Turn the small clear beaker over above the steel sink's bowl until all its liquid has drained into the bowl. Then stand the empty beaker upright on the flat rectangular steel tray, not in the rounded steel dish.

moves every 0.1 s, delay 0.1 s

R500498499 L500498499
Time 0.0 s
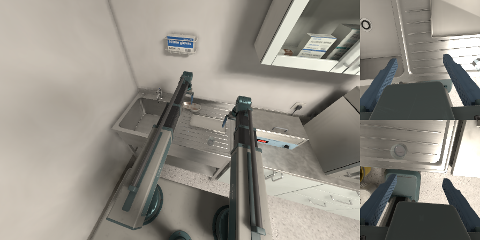C550 R588671376500600500596500474080e580608351 L513671441500600499596500474080e506608417

R502498500502500500500 L502498496501502499500
R505498501504501499500 L506498491502504497500
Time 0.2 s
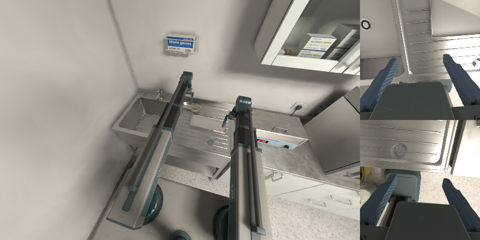C550 R588671376500600500597500474080e580608351 L513671441500600499596500474080e506608417

R511498501507502498500 L512498482503507495500
R516497503510504496500 L518497475504511493500
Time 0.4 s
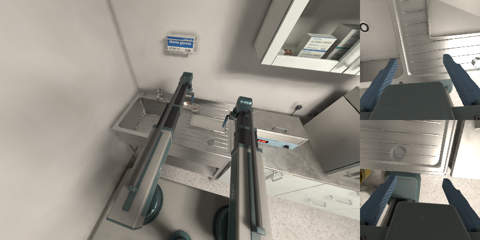C550 R589671376501600503596500473080e581608350 L515671439502600501595498470080e506608415

R521495504513504495500 L522496470505514492500
R523493504515504495500 L524495466506515491500
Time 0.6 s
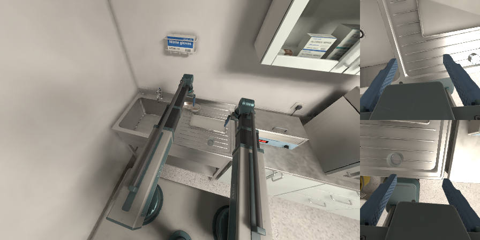C550 R593670377504599511595499470080e582608347 L519670433508600503592494462080e506608409

R524491504515505495500 L524494464507515490500
R525489503515505494500 L524493464508515490500
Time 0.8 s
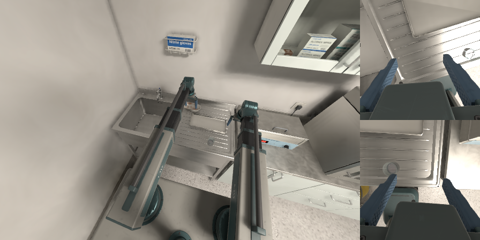C550 R598669378508597522595500467080e584608342 L524670426515599507587490451080e506608401

R525487502515505493500 L523492463508515490500
R526484501516505493500 L523490462509515490500
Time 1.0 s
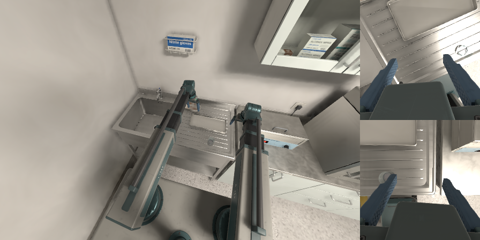C550 R604667379513594531593499464080e585608337 L529669419523597510580487442080e506608392

R526482500516505493500 L521489461509514490500
R526480498516505493500 L520488461510514490500
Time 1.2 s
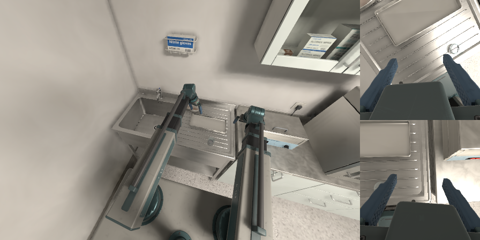C550 R609664380519589541592499460080e586608332 L534667411531594514573486433080e506608382

R525478497516505493500 L519487460510514490500
R525475495516505492500 L518486459511513491500
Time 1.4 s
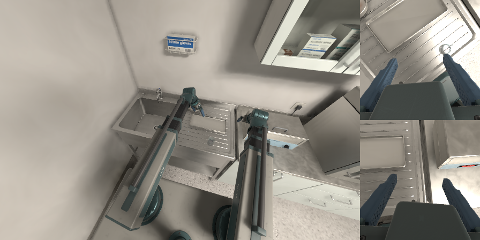C550 R615660379524583550590499457080e587608326 L538665403539591517564486425080e504608372

R525473493516505491500 L516485459511513491500
R525470490516506491500 L515483458512513490500
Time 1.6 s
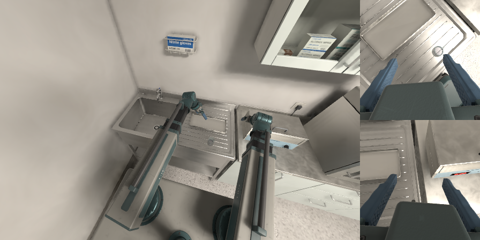C550 R620655379531575558589499454080e588608321 L542662395546587520556489418080e503608362

R523469489516506492500 L513482459512511491500
R521469488515505492500 L510483460511510492500
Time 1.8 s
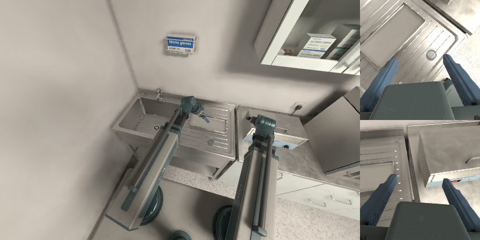C550 R625649377538566565587499450080e589608315 L545659386554581522547492412080e501608353

R517473488513504492500 L508485466509508493500
R512479490509503494500 L505488476507506495500
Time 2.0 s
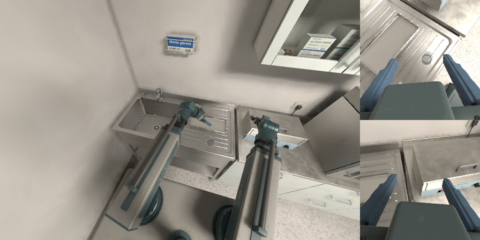C550 R629645375542559569585500448080e589608310 L546657380558578524543496410080e499608343

R507487494506502496500 L502492486505504497500
R503493498 L500496494
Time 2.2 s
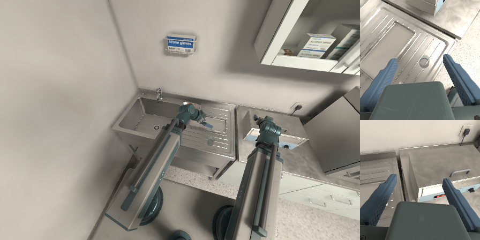C550 R632640373547551572584500446080e588608307 L548654374563573525538500407080e498608337

L500498498500500499500
hold
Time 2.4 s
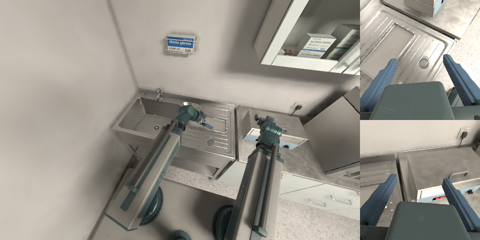C550 R632639372547550573584500445080e588608306 L548653374564573526537501407080e497608335

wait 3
R498499498 L498499499
hold
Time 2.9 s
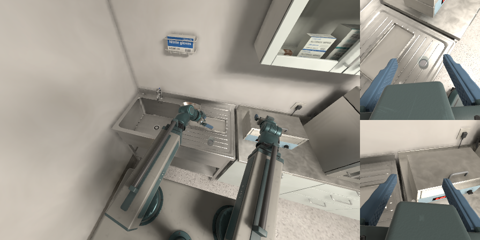C550 R632639373548550572584500445080e588608306 L548653374564573526537500407080e497608335

hold
hold
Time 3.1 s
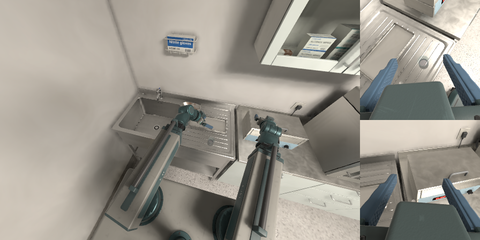C550 R632639372547550572584500445080e588608305 L547653373564573526537500407080e497608335

hold
R499501499 L500501499
R499505499e500506500 L500505499e500506500
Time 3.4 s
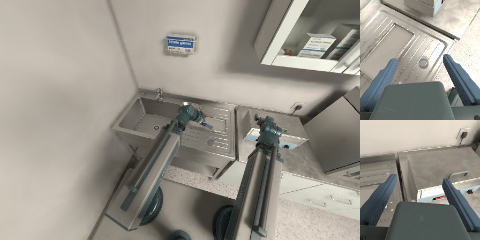C550 R632639372547550572584500445080e588608305 L547653373564573526537500407080e497608335

R499509499e500511500 L499509499e500511500
R500513499e500514500 L499513499e500514500
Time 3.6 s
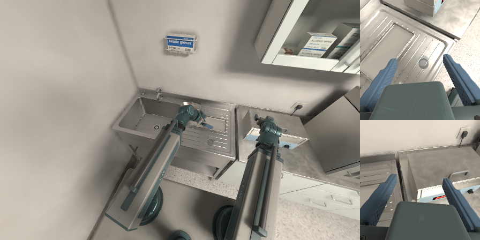C550 R632639372547550573584500445080e588607305 L548653373564573526537500407080e497607335

R500517499e500519500 L499517499e500519500
R499521499e500521501 L500521499e501521500
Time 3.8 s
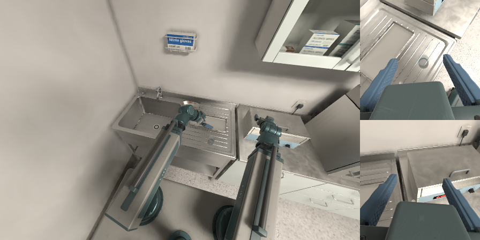C550 R632639372548550572584500445080e588607305 L548653373564573526537500407080e497607335

R499525499e500523501 L500525499e501523501
R499528499e501523502 L499528499e503523502
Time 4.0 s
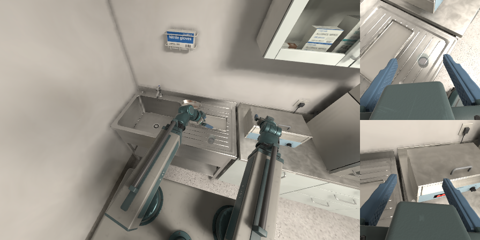C550 R632639372547550572584500445080e588606305 L548653373564573526537500407080e497606335

R500528499e502523502 L499528499e502523502
R500525499e501523501 L499526499e501523501
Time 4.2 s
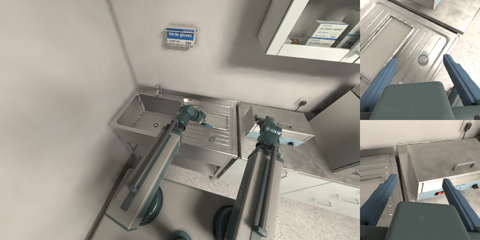C550 R632640372547551572584500445080e588606306 L548654373563574525537500407080e497606335

R499525499e500523501 L499525499e501523501
R499524499e500523501 L499525499e500523500
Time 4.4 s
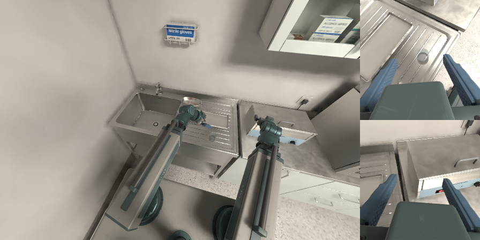C550 R632640372547551572584500445080e588607306 L547654373563574525537500407080e497607335

R499526500e500523501 L500526499e501523501
R499525499e500523501 L500526499e501523501
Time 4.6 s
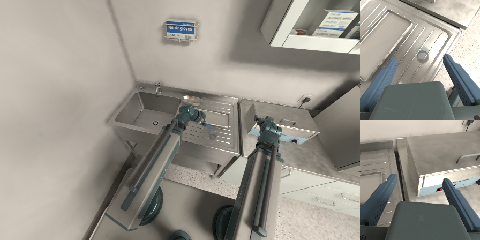C550 R632640372547551572584500445080e588607306 L547654373563574525537500407080e497607335

R499525499e500523501 L499526499e501523501
R500525499e500523500 L499526499e500523501
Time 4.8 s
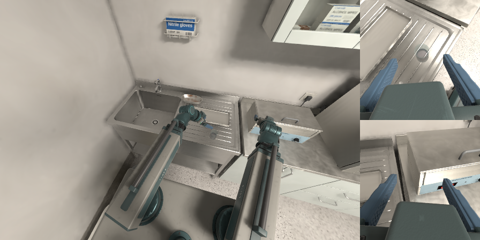C550 R632640372547551572584500445080e588607306 L548654373563574525537500407080e497607335

R500525499e501523501 L499526499e501523501
R500524499e500523500 L500524500e500523500
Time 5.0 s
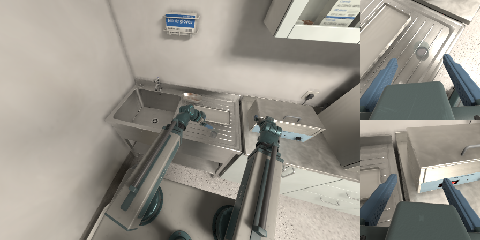C550 R632640372547552572584500445080e588607306 L548654373562574525537500407080e497607335

R499523499e500523500 L500524499e500523500
R499524499e500523500 L499525499e500523500
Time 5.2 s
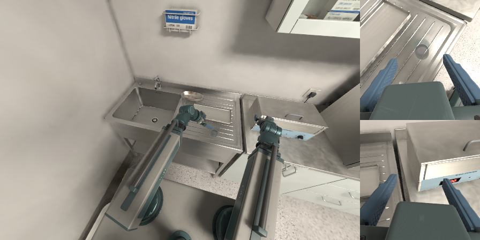C550 R632640372547551572584500445080e588607306 L548654373563574525537500407080e497607335

R499525499e500523501 L499525499e500523500
R499525500e500523501 L499525500e500523501
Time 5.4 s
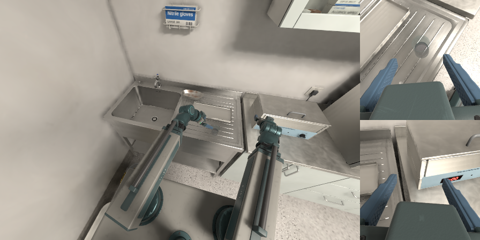C550 R632640372547551572584500445080e588606306 L548654373563574525537500407080e497606335

R499525500e500523501 L500526500e501523501
R500525499e500523501 L500526499e501523501
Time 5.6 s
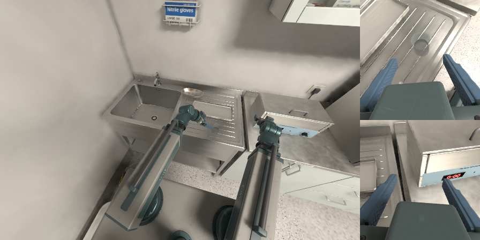C550 R632640372547551572584500445080e588607306 L548654373563574525537500407080e497607335

R500525499e501523500 L499526499e501523500
R500525499e500523500 L499526499e500523500
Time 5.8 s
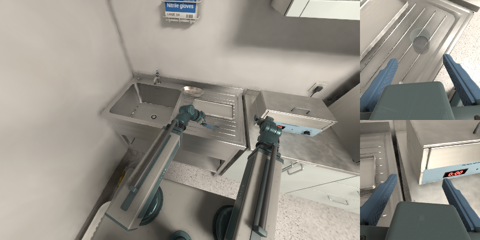C550 R632640372547551572584500445080e588608306 L548654373563574525537500407080e498608335

R499525499e500523500 L499525499e500523501
R499525499e500523500 L500526499e500523500
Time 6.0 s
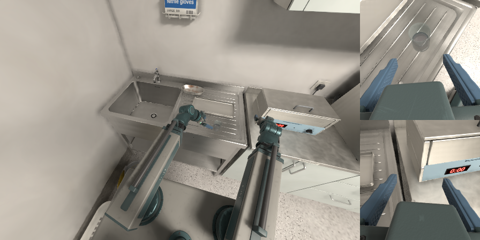C550 R632640372547551572584500445080e589608306 L548654373563574525537500407080e497608335

R499524499e500523500 L499525499e500523500
R499524499e500523500 L500525499e500523501
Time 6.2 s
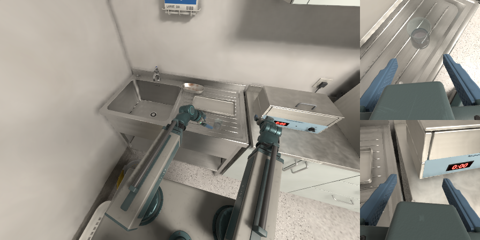C550 R632640372547551572584500445080e588607306 L548654373563574525537500407080e497607335

R499523499e500523500 L499524499e500523500
R500522500e500523500 L500522500e499523500
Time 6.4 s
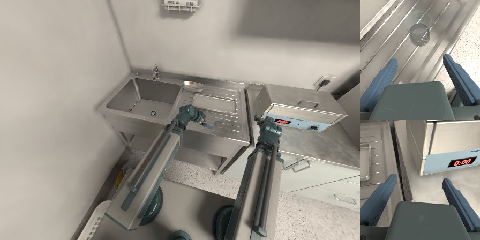C550 R632640372547551572584500445080e588606306 L548654373563574525537500407080e497606335

R500518500e499522499 L499518500e497522499
R500513499e499517499 L499513499e498517499
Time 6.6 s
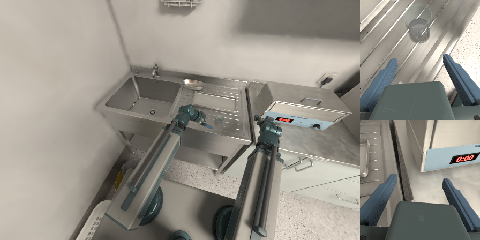C550 R632640372547550572584500445080e588607306 L548654373563573525537500407080e497607335

R499508499e499510499 L499508499e499510500
R499503499
